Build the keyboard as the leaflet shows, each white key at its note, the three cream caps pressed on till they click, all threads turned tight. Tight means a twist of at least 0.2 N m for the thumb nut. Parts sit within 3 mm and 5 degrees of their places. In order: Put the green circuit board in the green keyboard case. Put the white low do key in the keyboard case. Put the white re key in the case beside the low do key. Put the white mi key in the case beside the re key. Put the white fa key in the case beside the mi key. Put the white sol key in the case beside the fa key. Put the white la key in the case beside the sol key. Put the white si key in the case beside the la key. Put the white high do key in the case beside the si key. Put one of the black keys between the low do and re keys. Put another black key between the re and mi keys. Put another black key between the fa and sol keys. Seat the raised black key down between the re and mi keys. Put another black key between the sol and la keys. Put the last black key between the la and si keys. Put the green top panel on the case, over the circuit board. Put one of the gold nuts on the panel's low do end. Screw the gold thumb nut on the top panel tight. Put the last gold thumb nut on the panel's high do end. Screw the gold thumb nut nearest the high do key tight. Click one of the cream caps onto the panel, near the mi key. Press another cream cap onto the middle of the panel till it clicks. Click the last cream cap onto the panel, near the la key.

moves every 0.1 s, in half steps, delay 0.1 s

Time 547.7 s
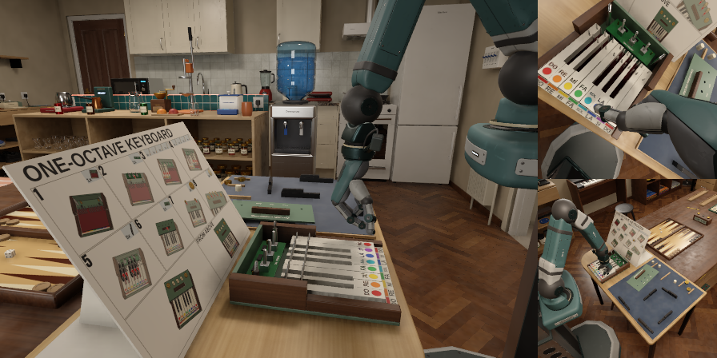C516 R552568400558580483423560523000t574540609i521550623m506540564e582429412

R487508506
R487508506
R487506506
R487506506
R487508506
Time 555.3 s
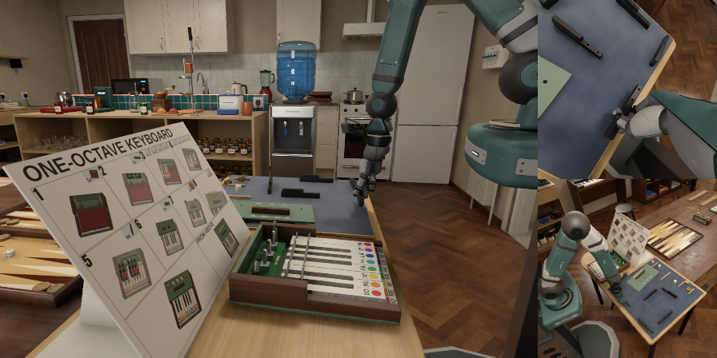C516 R566570450483580442522560577000t545559610i520545620m506540564e592427445

R459476410500456500500
R449486390500446500500
R447490380500442500500
R446492378500440500500
R447494380500440500500
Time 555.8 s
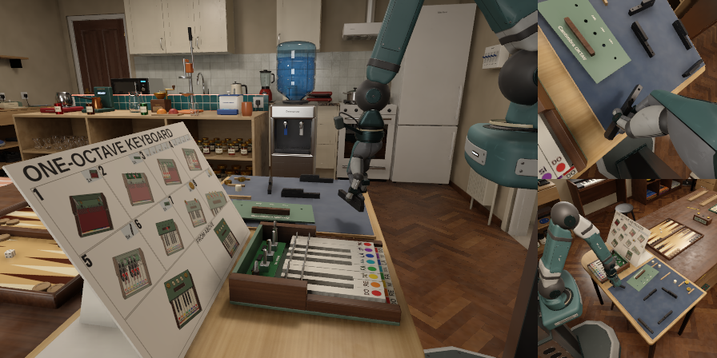C516 R555564425509580441488560579000t545559610i520545620m506540564e591423429

R447492380500438500500
R447492382500438500500
R445492383500440500500
R446494384500440500500
R446494386500440500500
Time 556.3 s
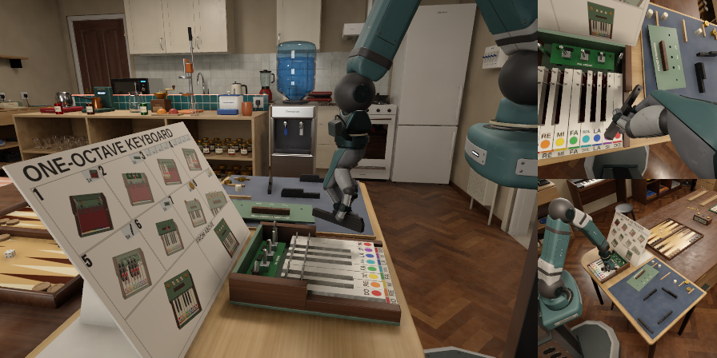C516 R543562395539580454449560561000t545559610i520545620m506540564e585427412

R447494388501440502500
R447496397499442502500
R453500408499448502500
R464512433500464500500
R478522460500478500500
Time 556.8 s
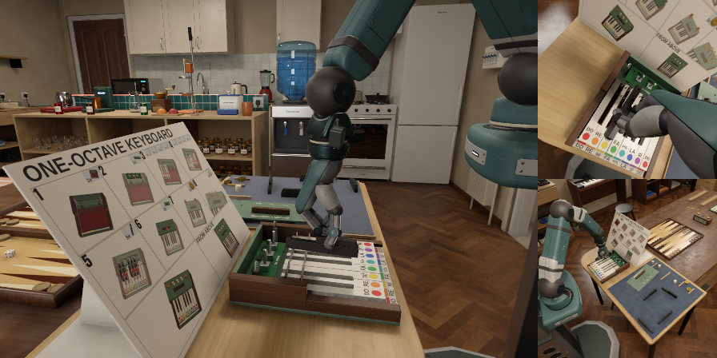C516 R531562369556580478426560529000t545559610i520545620m506540564e579435398

R489524484
R496518495
R500510500
hold
hold
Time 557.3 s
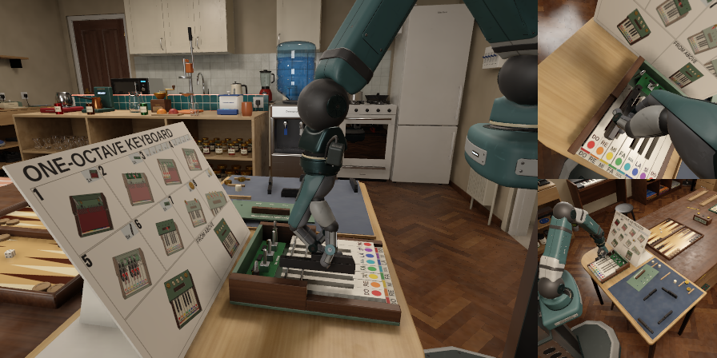C516 R529566366558580482424560524000t545559610i520545620m506540564e575440394

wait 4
R498504501501500498500
R497508503502500493500
R499512502
R501514502501502498500
R500514500
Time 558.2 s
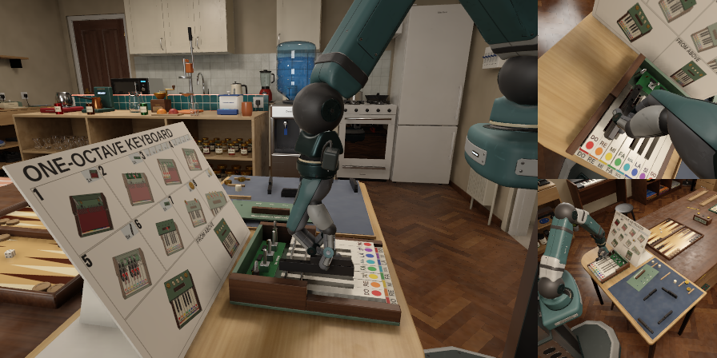C516 R529568366560578483426562525000t545559610i520545620m506540564e573441394

R500516500500500500500
R500516500
R500514500
R500512500
R500510500
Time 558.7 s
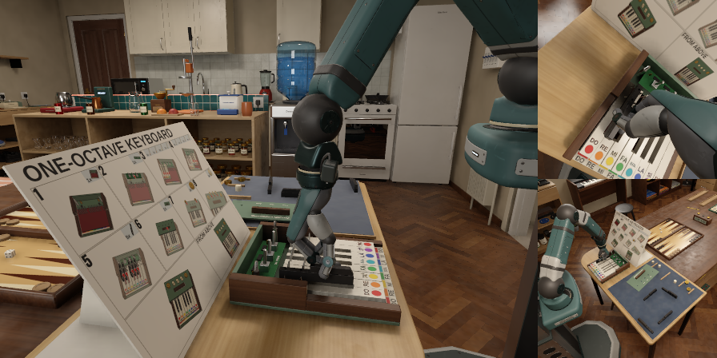C516 R529571366560578483426562525000t545559610i520545620m506540564e572444393

hold
hold
hold
R500498500
R500494500
R500492500
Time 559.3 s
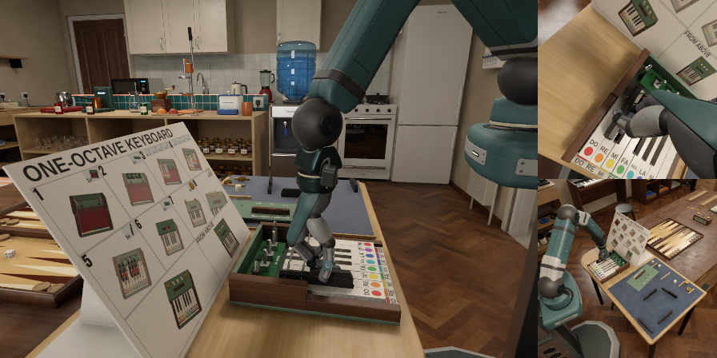C516 R529573366560578483426562525000t545559610i520545620m506540564e571445393

R500492500
hold
hold
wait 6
R500502500
R500506500
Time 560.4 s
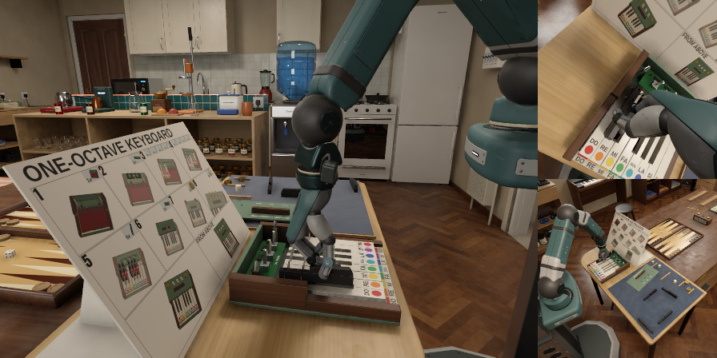C516 R529571366560578483426562525000t545559610i520545620m506540564e572444393

R500508500
R500508500
R500506500
hold
hold
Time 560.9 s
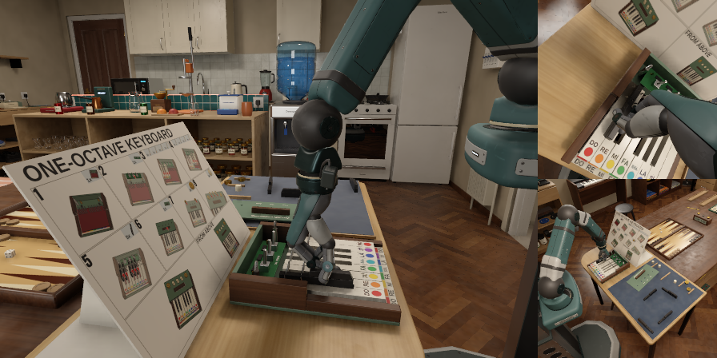C516 R529573366560578483426562525000t545559610i520545620m506540564e571445393

R500500500
hold
Rt503493503
hold
Rt503493503
Rt501493503
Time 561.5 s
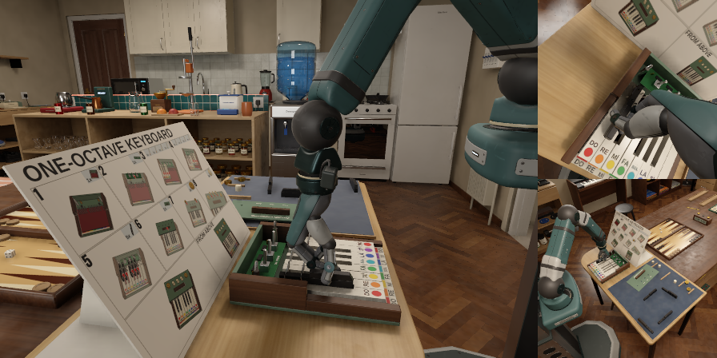C516 R529573366560578483426562525000t548554612i520544619m506540564e571445393

Rt502493503
Rt503493502
Rt504493502
Rt504493501
Rt504494501
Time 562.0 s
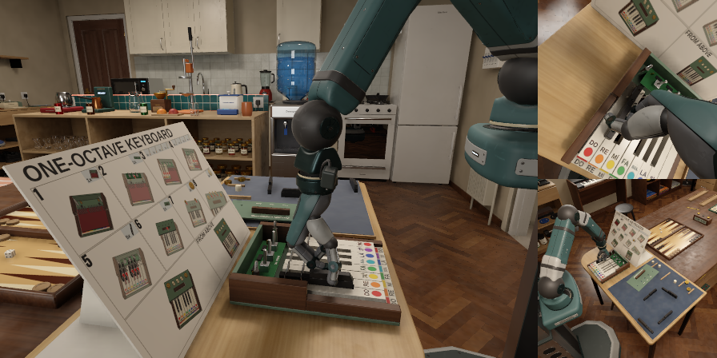C516 R529573366560578483426562525000t552544616i520544619m506540564e571445393

Rt505495500
Rt505497500
Rt505498499
Rt505498499
Rt515497495
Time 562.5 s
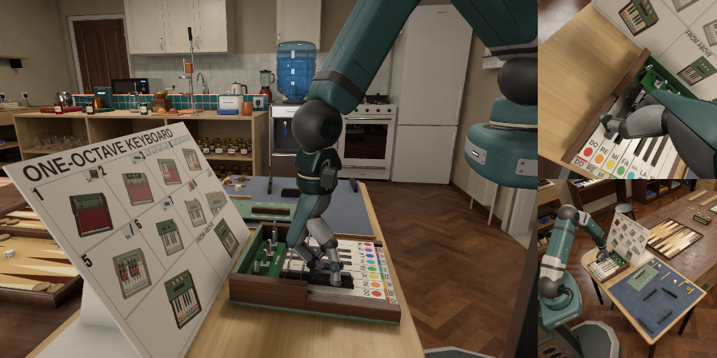C516 R529573366560578483426562525000t559538616i520544619m506540564e571445393

R501498502t514497494
R501494504t514500493
R501482504t512502492
R501472504t506504496
R501472502t499504500
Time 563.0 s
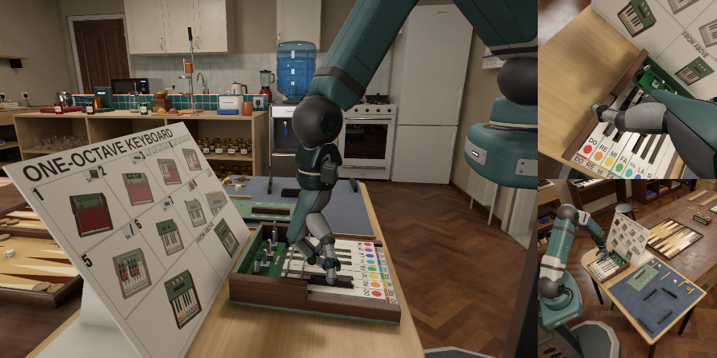C516 R529571367560578483426562525000t580537606i520544619m506540564e572444393

R500480500t495503503
R500490500
Rt497501502
hold
hold
Rt499500500
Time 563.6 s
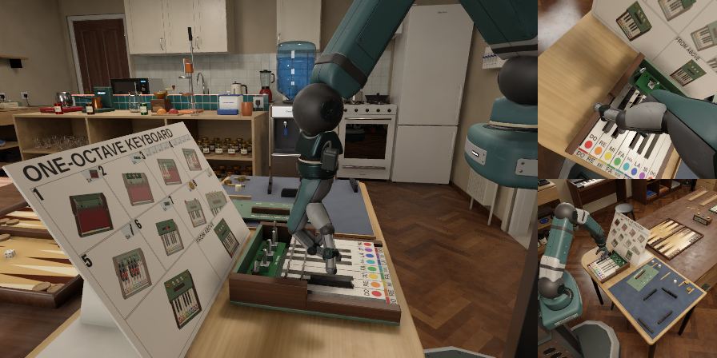C516 R529567367560578483426562525000t575541609i520544619m506540564e573441394

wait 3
R493500496
R483502492499500502500
R476508490497500505500
R476514490497500505500
R483518492
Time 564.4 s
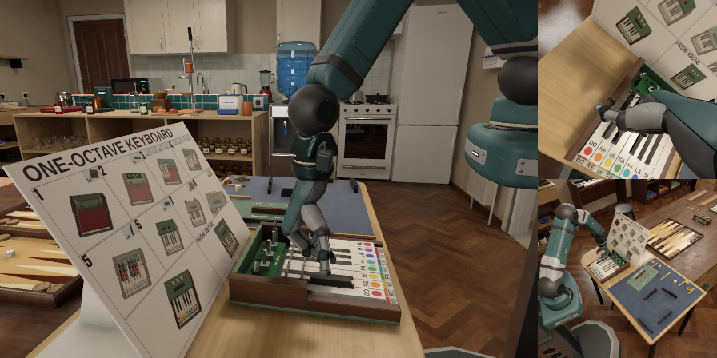C516 R526568365559579482425561525000t574541609i520544619m506540564e572443394

R494522495
R499518498
R499512498
R500508500
R501504504
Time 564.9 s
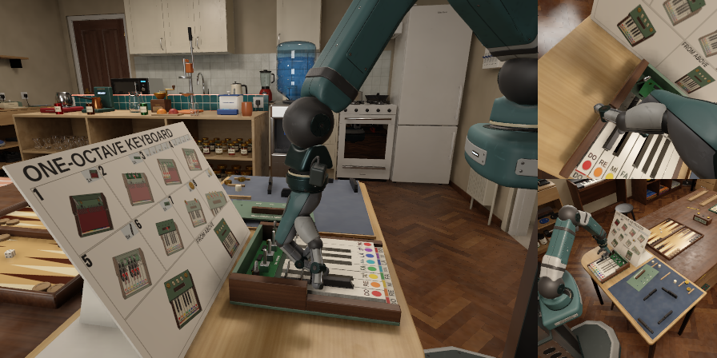C516 R524572364558580482424561525000t574541609i520544619m506540564e570446392

R502492508
R503480510
R503476510
R503476510
R502486508500500500500
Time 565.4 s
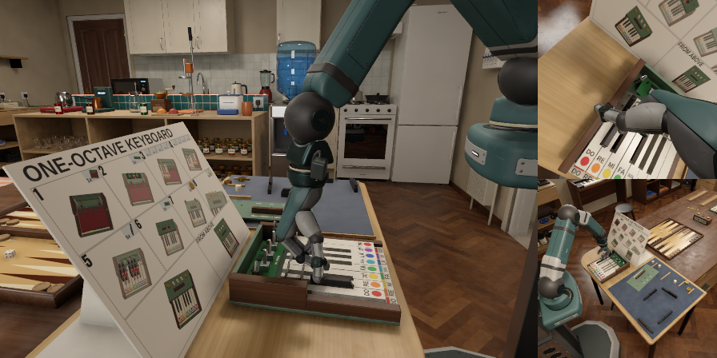C516 R524570366557580482424560525000t574541609i520544619m506540564e571444394

hold
hold
hold
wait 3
R499494498500504500500
R498488499500510500500
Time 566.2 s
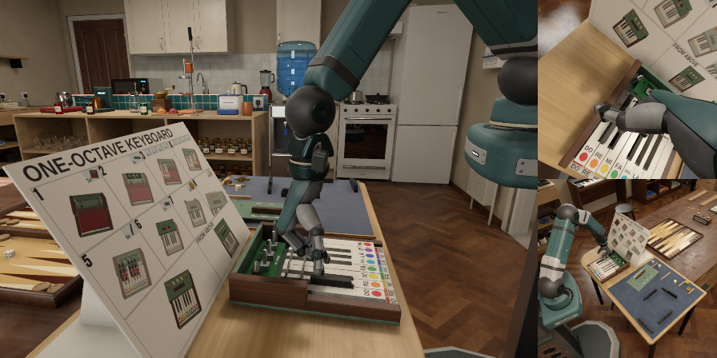C516 R524568367558580482424560525000t574541609i520544619m506540564e572443394

R495486497500526500500
R491488496500544500500
R486492496500564500500
R484498496500576500500
R483502499500580500500
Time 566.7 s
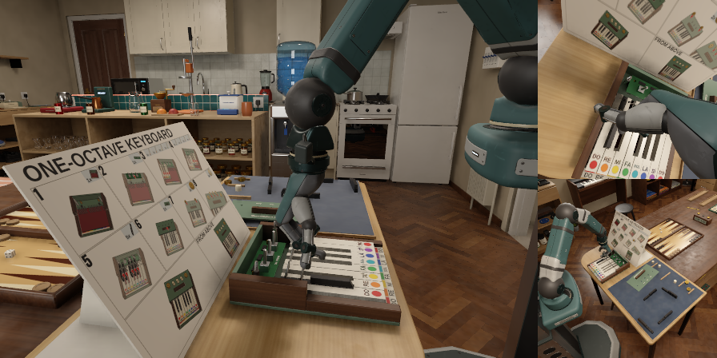C516 R522565365549580465435560546000t574541609i520544619m506540564e573441395

R484502501500582500500
R484502503500582500500
R483502505500582500500
R484502509500578500500
R486502510500570500500
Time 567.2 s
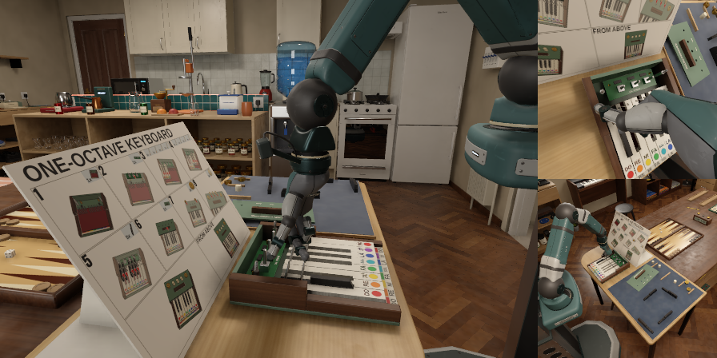C516 R516566364513580441483560578000t574541609i520544619m506540564e573441395

R492500507500552500500
R495500504500534500500
R499500502500516500500
hold
hold
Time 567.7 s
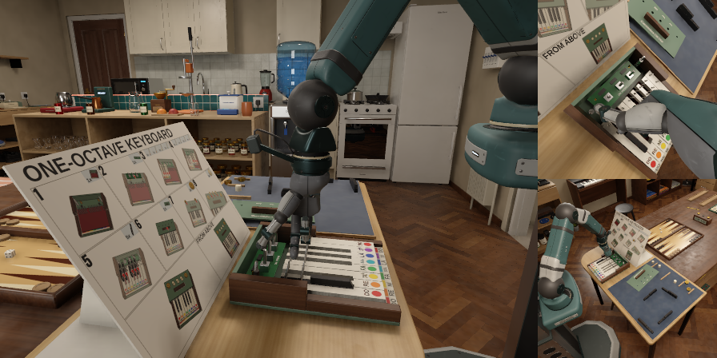C516 R513566366488580441516560578000t574541609i520544619m506540564e573441395

hold
Ri501506504
hold
Ri501506503
Ri500503501
Ri500502501
hold
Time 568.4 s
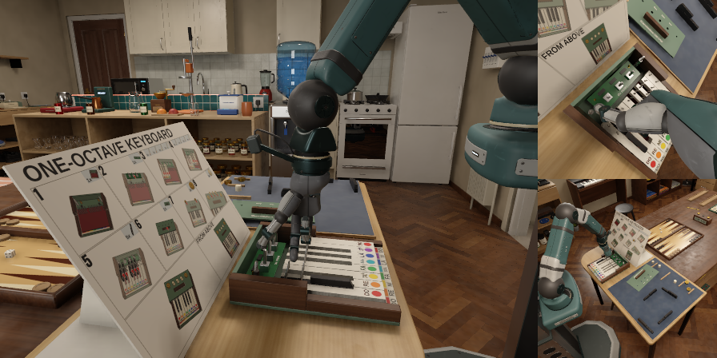C516 R513566366488580441516560578000t574541609i521552624m506540564e573441395

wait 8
R499508498
R499518496
R499524496
R499522496
R499512498
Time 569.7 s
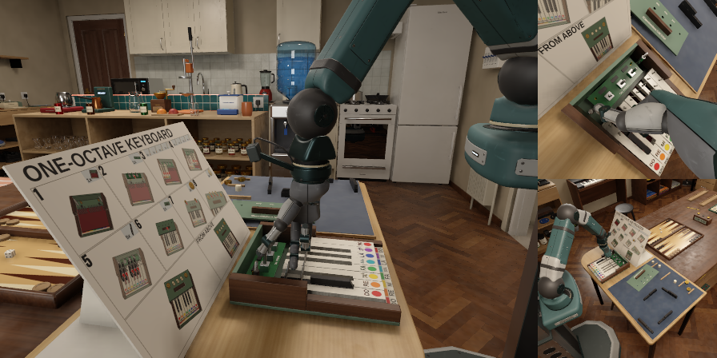C516 R513570365489580441516560578000t574541609i521552624m506540564e572443394

hold
hold
R500502500
R500504500
R500506500
R500508500
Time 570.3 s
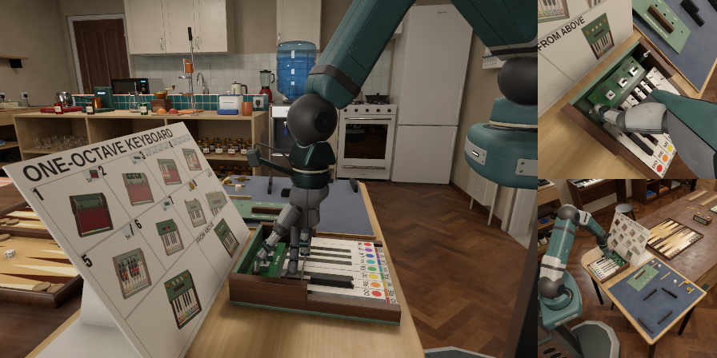C516 R513571365488580441516560578000t574541609i521552624m506540564e571444394

R500512500
R500510500
R500508500
hold
hold
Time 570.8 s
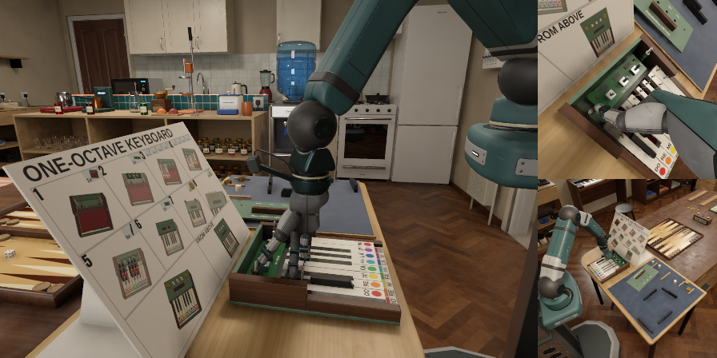C516 R513574365488580441516560578000t574541609i521552624m506540564e570446393

hold
R500496500
R500492500
R500480500
R500468500
R502460499500494500500
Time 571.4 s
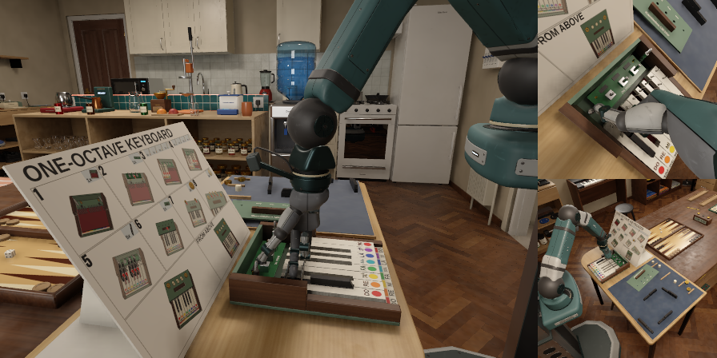C516 R513572365488580441516560578000t574541609i521552624m506540564e571445394

R506462498500484500500
R512474497500466500500
R517486493500446500500
R521498492500432500500
R523504493500424500500
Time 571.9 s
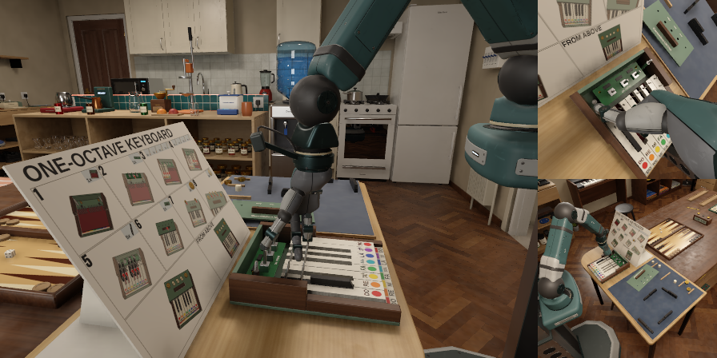C516 R515564364502580440497560580000t574541609i521552624m506540564e574440395

R526506497500422500500
R527506499500422500500
R527506500500422500500
R526506503500422500500
R524504505500424500500
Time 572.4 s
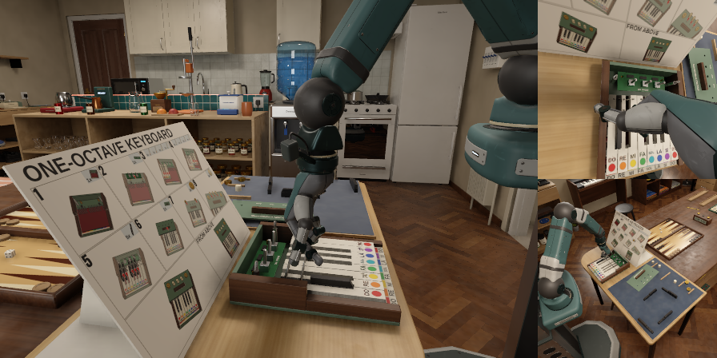C516 R523566364540580455447560560000t574541609i521552624m506540564e575440395

R523504506500432500500
R516504506500450500500
R509502504500468500500
hold
R501500502500496500500
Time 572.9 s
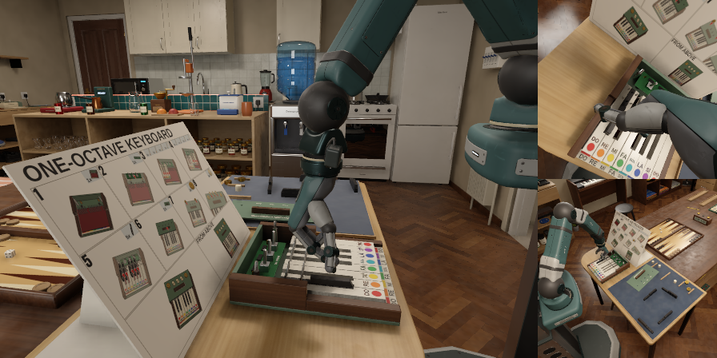C516 R529567366557580481424560525000t574541609i521552624m506540564e575440394

hold
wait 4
Ri500495497
hold
hold
hold
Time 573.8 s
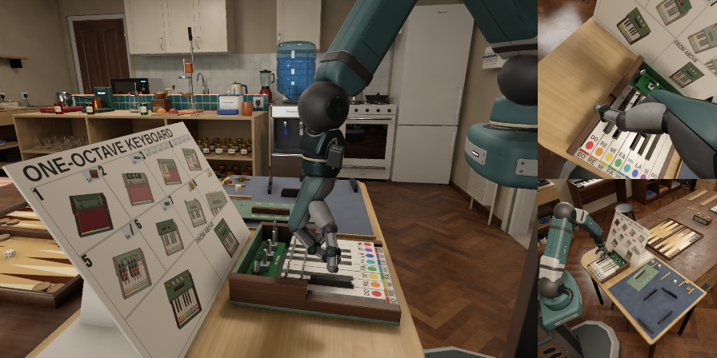C516 R529567366557580482424560524000t574541609i521548622m506540564e575440394

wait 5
R500502492
R498506486
R498516486500502500500
R499522490
R501522496
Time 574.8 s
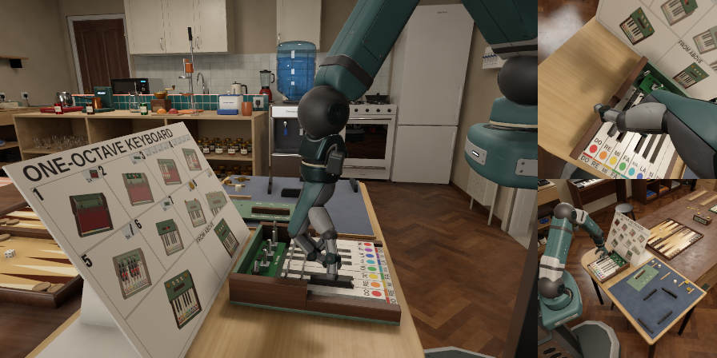C516 R529569364557580481424560525000t574541609i521547621m506540564e574441393

R499520498
R499514502
R501508504
R501504502
R499500498
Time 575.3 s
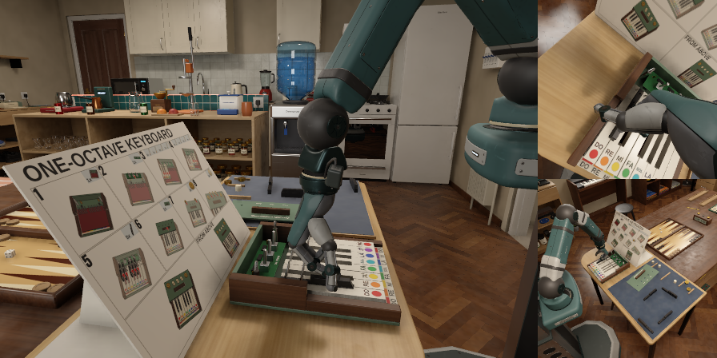C516 R529573364557580481424560525000t574541609i521547621m506540564e572444392

R501490502i499501500
R502478508
R503474512
R503476510
R502486506i501500500
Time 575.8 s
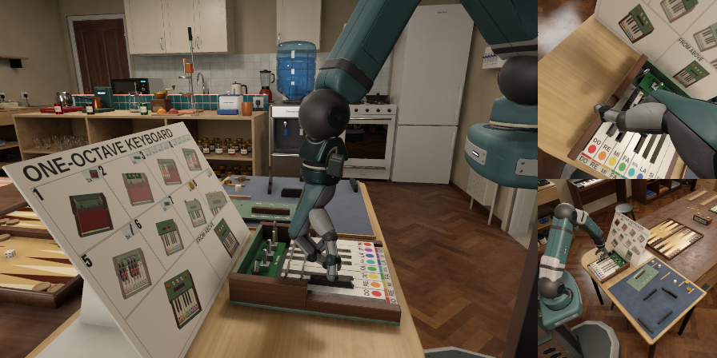C516 R529569365557580481424560525000t574541609i520548621m506540564e574442393

hold
hold
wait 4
R498496501500502500500
R496490499500508500500
R491488498500526500500
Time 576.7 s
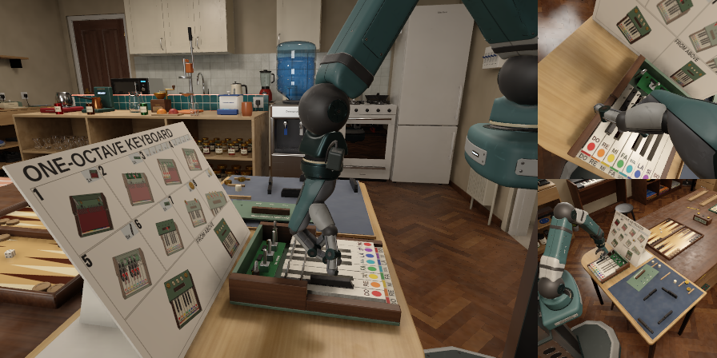C516 R529567365557580481424560526000t574541609i521548621m506540564e574440394

R487488498500546500500
R480492497500564500500
R476496496500574500500
R474500497500580500500
R473502501500582500500
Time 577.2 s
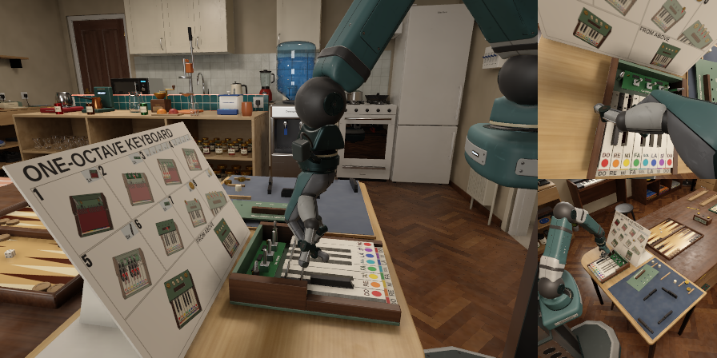C516 R524565364540580456446560559000t574541609i521548621m506540564e575439395

R474502505500582500500
R473500508500582500500
R476500509500578500500
R478500510500572500500
R484500509500552500500
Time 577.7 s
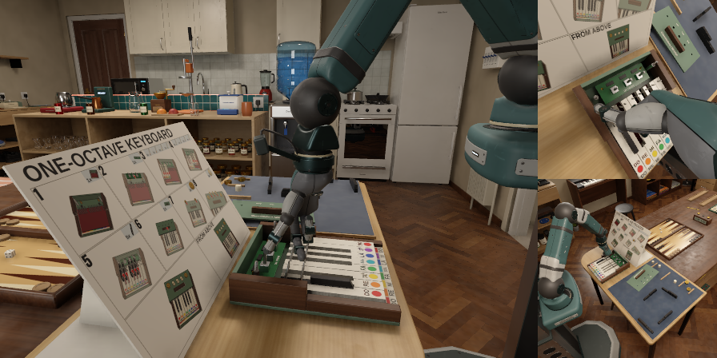C516 R515565365501580440499560580000t574541609i521548621m506540564e574440395

R491500505500534500500
R497500503500516500500
hold
hold
hold
Ri500503503
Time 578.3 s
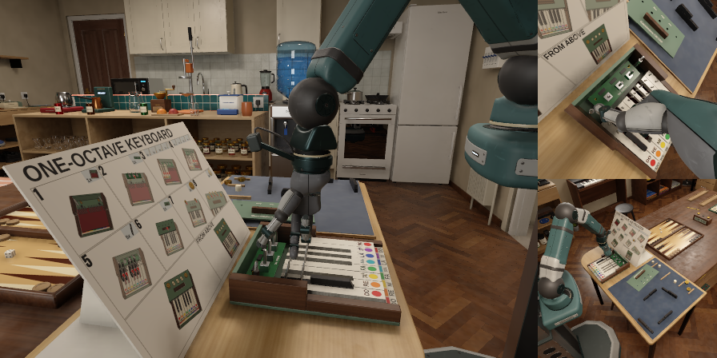C516 R513565366488580441516560578000t574541609i521550623m506540564e574441395

hold
Ri500503502
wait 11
R500506500
R499512498
R499520498
R499524498
R500522500
